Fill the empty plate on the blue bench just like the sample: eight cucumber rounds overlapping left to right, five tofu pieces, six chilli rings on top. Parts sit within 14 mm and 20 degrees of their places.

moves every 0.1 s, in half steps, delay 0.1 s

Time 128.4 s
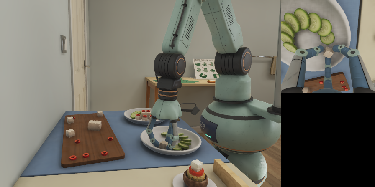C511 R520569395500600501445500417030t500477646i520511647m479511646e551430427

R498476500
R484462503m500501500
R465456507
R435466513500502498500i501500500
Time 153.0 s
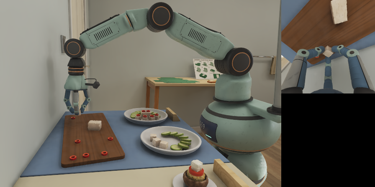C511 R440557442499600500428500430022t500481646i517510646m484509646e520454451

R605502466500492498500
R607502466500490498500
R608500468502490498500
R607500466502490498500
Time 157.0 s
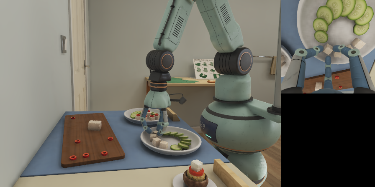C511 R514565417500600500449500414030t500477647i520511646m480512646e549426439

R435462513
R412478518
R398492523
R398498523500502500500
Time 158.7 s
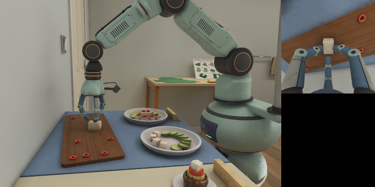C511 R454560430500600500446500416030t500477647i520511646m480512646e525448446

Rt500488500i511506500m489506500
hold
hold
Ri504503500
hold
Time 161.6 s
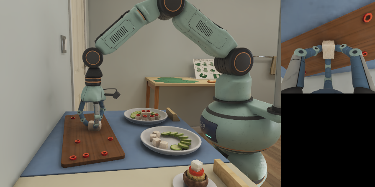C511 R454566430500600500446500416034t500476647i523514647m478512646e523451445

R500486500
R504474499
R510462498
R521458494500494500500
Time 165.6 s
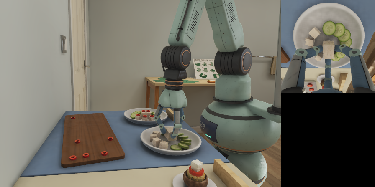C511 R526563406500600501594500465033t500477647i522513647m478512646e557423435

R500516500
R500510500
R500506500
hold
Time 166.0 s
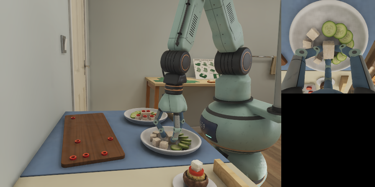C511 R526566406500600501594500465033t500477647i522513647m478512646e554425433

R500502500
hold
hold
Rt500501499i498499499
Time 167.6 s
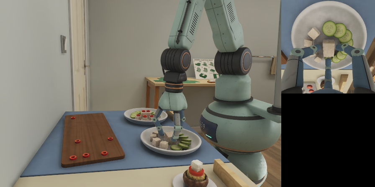C511 R526564406500600501594500465047t500469647i527516647m473516647e555424434

R480466490
R471474486
R468486484
R473496487
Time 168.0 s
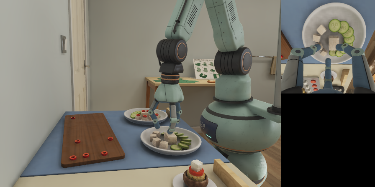C511 R521557404500600500594500465047t500469647i527516647m473516647e558422436

R482500493
R493500497
hold
hold
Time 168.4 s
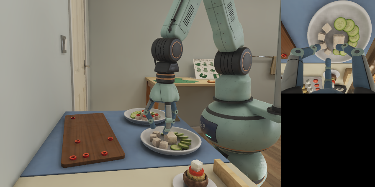C511 R518557402500600501594500465047t500469647i527516647m473516647e556423435

Rt500497501i502501501m498501501
Rt500485504i513507504m487507504
Rt500469504i528516504m472516504
Rt500461500i535520500m465520500
Rt500467497i532519496m468519496
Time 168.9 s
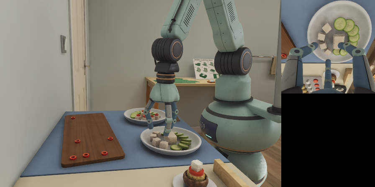C511 R518557402500600501594500465074t500454651i539522651m461522650e556423435

Rt500480496
Rt500487497
Rm496502499
hold
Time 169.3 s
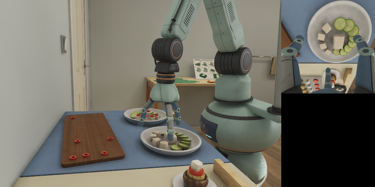C511 R518557402500600501594500465142t500421647i569541647m431540647e556423435

Rt500500499
R493500497t500514500i490494500m510494500
R484502493500504500500
R477502488500508500500t500512500i491494499m509495499
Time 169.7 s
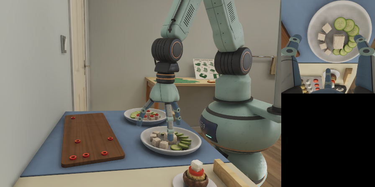C511 R518557402500600501594500465142t500420647i568540647m431540647e556423435

R473502487500512500500t500507500i492495499m508495499
R473502485500512500500t500506500i491494500m510494500
R473504487500512500500t500505500i490494500m510494500
R473504487500512500500t500505500i489494500m511494500
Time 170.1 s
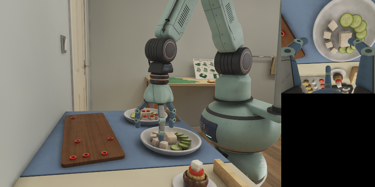C511 R512558399500600501591500458114t500434647i556532646m444532647e553426434

R473504487498512500500t500506500i490494500m510494500
R473502485498512502500t500508500i490494500m510494500
R473502487500512502500t500508500i490494497m510494498
R473502487500512500500t500509500i490494494m510494494
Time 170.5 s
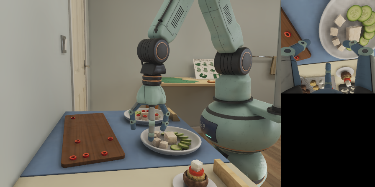C511 R506558396500600500586501449088t500443647i542524647m457525647e549429431

R473502485500512500500t500509500i490494490m510494491
R473504485500512500500t500509500i489494489m511493488
R473504487500512500500t500511494i490494491m510494491
R473502487500512500500t500512490i490495495m510495494
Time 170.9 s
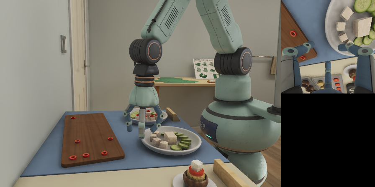C511 R501559394500600501582500443063t500452647i530517637m469518638e547432430

R473502487500512500500t500512488i491495498m509495498
R473504487500512500500t500512491i495497500m505497500
R473504487500512500500t500509495i497498500m504498500
R473502487500512500500t500507498
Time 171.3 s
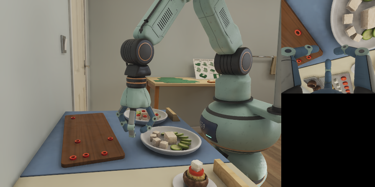C511 R495560391500600501576500435037t500467635i520512632m480512633e543435428

R473502485498510502500t500505499
R473504487498510502500t500505500
R473502487500512500500t500502500i499499500
R473504487500512500500t500499499i496498498m503498498
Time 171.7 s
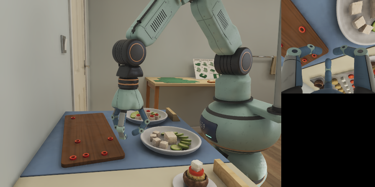C511 R488560388500600500571500429030t500475633i519511633m481511632e540438426

R473504485500512500500t500502500i499500500m500499500
R473504487500512500500t500503499i497499499m503498499
R473502487500512500500t500506498i495497497m505497497
R473504487500512500500t500501500i502501501m499501501
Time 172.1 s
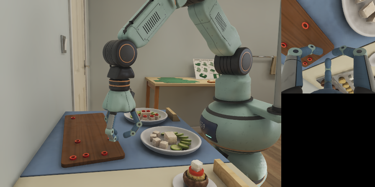C511 R483561385500600501564500423026t500477632i517510632m483510632e537443425

R473506487498512502500
R473506487498512500500i504502502
R473506487500512500500
R477508488500510500500
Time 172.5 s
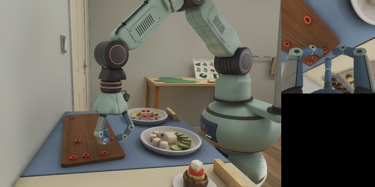C511 R477562383500600500557500418026t500479632i518511632m482510632e534447423

R486508493500508500500
R495506497500506500500
R498504500
R500502500
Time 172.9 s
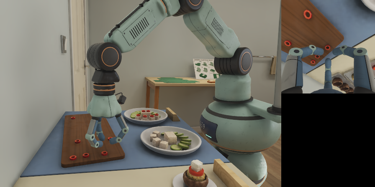C511 R473564381500600500551500414026t500479632i518511632m482511633e532451422

hold
hold
hold
R500512500
R500526498
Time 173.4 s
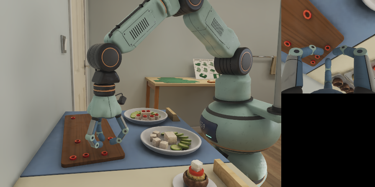C511 R473564381500600500551500414027t500479632i518511632m482511633e532451422

R500532498
R500530500
R500524500
R500520500
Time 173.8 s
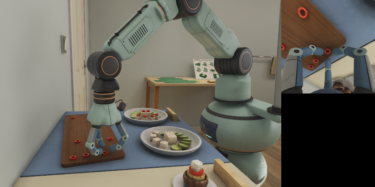C511 R473571381500600500551500414027t500479632i518511632m482511633e530455420

R500516500
R500510500
hold
hold
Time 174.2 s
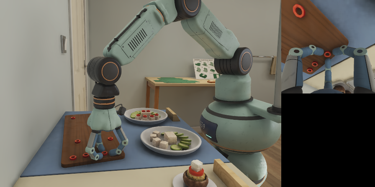C511 R473573381500600500551500414026t500479632i518511632m482511632e529456420

Rt500505501i496498501m504498501
hold
hold
R500506500t500504500i496498500m504497500
Ri496497500m504497500
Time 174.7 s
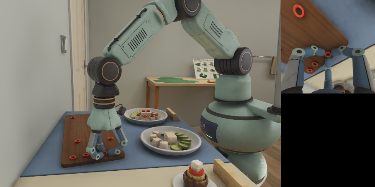C511 R473573381500600500551500414018t500483633i515509632m485509633e529456420

Rt500504500i496498500m504497500
Rt500499500i499500500m501500500
Rt500501499i497498498m503498498
Rt500502498i496498497m504498497
hold
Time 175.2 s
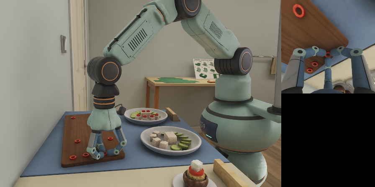C511 R473573381500600500551500414013t500485632i513507632m488507632e529456420

R500500502t500503499i496498498m504498498
R500492502
R502476502
R509462502
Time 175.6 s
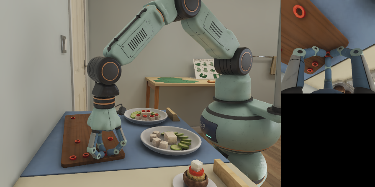C511 R473572381500600500551500414012t500486632i512507632m488507632e530456420

R524456507500506500500
R546460513500512500500
R565472519500518500500
R576484523500524500500
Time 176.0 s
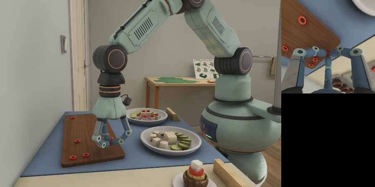C511 R480563383500600500546500411011t500486632i512507632m489507632e537444423

R579494525500528500500
R577500525502528500500
R576500523502528498500
R578500523500528498500
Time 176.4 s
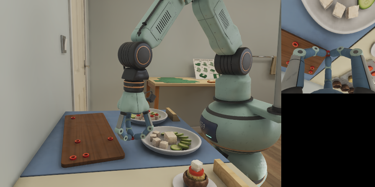C511 R495562388499600500529501404011t500486632i512507632m489507632e543437426

R577502525500526500500
R579502525500526500500
R568502521500526498500i497497498m503497498
R548504515500522498500
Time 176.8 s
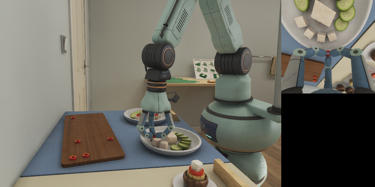C511 R512562392499600500510500400011t500486632i512507632m489507632e551429428

R528504509502514498500
R511504504
hold
R500502500
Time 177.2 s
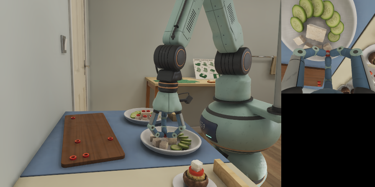C511 R519563395500600501498501400011t500486632i512507632m489507632e553427429

hold
hold
hold
R498508500
R498516500
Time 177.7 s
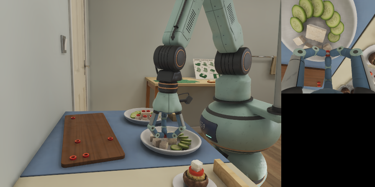C511 R519563395500600501498501400011t500486632i512507632m489507632e553427429

R498516500
R500514500
R500510500
R500506500
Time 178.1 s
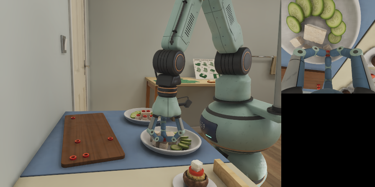C511 R519566395500600501498501400011t500486632i512507632m489507632e551429428

hold
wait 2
Rt500502499i499499499m501498499
Rt500500499i499500500m501500500
Rt500498500i502501500m498501500
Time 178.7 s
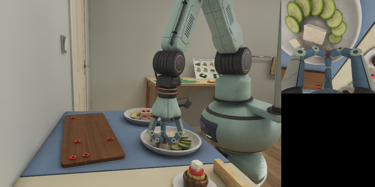C511 R519567395500600501498501400011t500486632i512507632m489507632e551430427

Rt500495500i504502500m496503500
hold
Ri503502500m496502500
hold
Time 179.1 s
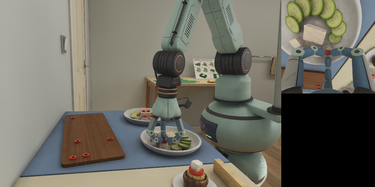C511 R519567395500600501498501400018t500482632i515508632m486508632e551430427

hold
R498496500i501501501m499501501
R496484501
R482478504
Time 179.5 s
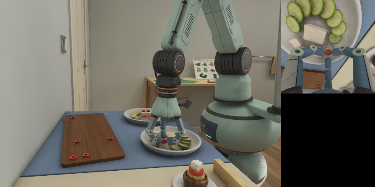C511 R519566395500600501498501400022t500481632i516509632m483510632e551430427

R459478510
R438484515
R424492519500498500500
R422498520
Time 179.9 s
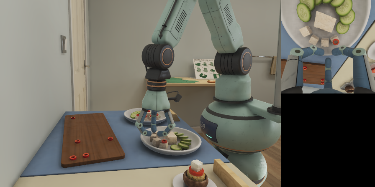C511 R507562398500600501499501400023t500481632i517510633m483510633e548430431

R420500518
R420500518500498502500
R420500520
R420500520
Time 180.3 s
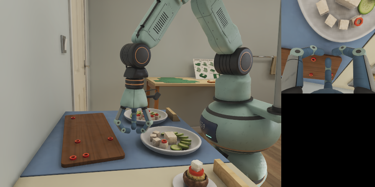C511 R489562402500600501500501400023t500481632i517510633m483510633e540435433

R422502518500498500500
R432504516
R453508511
R473508508
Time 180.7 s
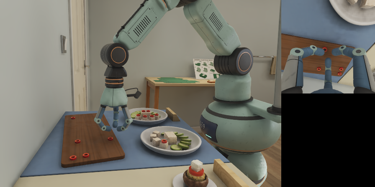C511 R476563406501600501501501400023t500480632i517510633m483510633e535440434

R490506502
hold
R500502500
hold
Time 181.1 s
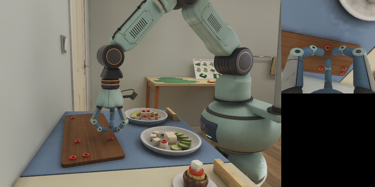C511 R474564406500600501501501400023t500481632i517510633m483510633e532443434

R500500500
hold
R500506500t500498500i502501500m498501500
R500520500
R500528500
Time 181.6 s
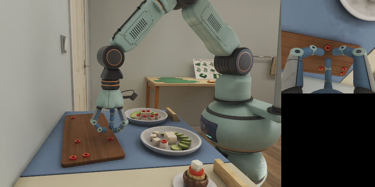C511 R474565406500600501501501400024t500480632i517510633m482510633e532443434

R500530500
R500526500
R500524500
R500518500
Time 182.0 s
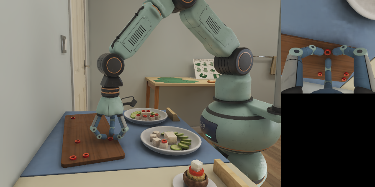C511 R474571406500600501501501400027t500479632i518511633m481511633e530446433

R500512500
R500508500
hold
hold
Rt500505501i496498501m504498501
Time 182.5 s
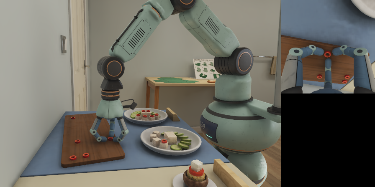C511 R474573406500600501501501400027t500479632i518510632m482511632e529448432

hold
hold
Rt500504500i496498500m504497500
Ri496498500m504497500
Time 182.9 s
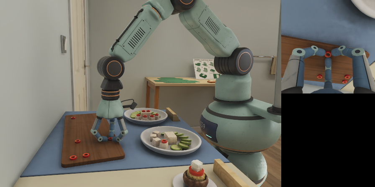C511 R474573406500600501501501400017t500484632i514508632m486509632e529448432

Rt500504500i496498500m504497500
Rt500499500i499500500m501500500
Rt500501499i497498498m503499498
Rt500502498i496498497m504498497
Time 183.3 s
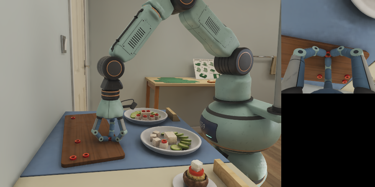C511 R474573406500600501501501400013t500485632i513507632m487507632e529448432

hold
R500500500t500503499i496498498m504497498
R500490500
R502476500
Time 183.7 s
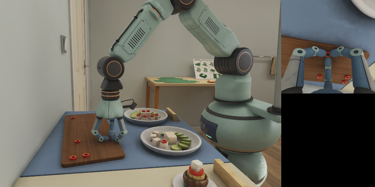C511 R474573406500600501501501400012t500486632i512507631m488507632e529448432

R508462500
R526456497500496500500
R552460494500492500500
R569472490500488500500
